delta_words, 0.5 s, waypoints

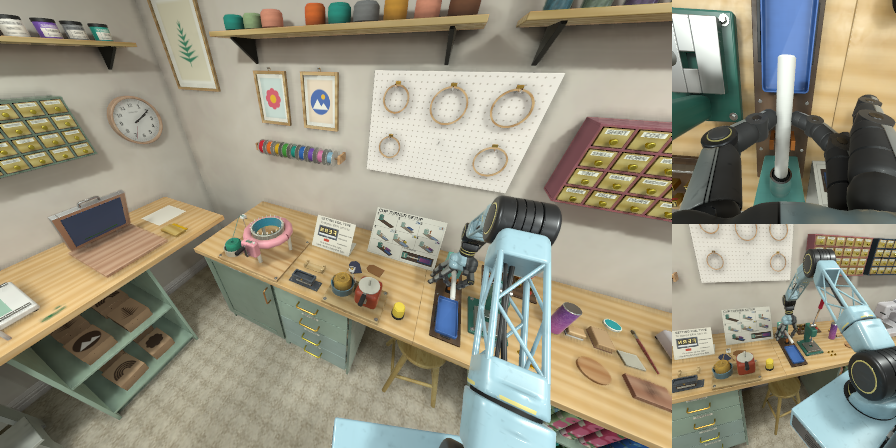R 560 860 691, -7 99 -15, -90 0 43, 15, tips 0 -20 175, 30 103 173, 0 18 177, -30 95 176. Base. Camera 967, 0 59 81, 100 0 0

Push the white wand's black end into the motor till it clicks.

R left 1 up 2 near 1 tipaway 0 open 127t500433504i500491504m500566503r500496502 B500500500
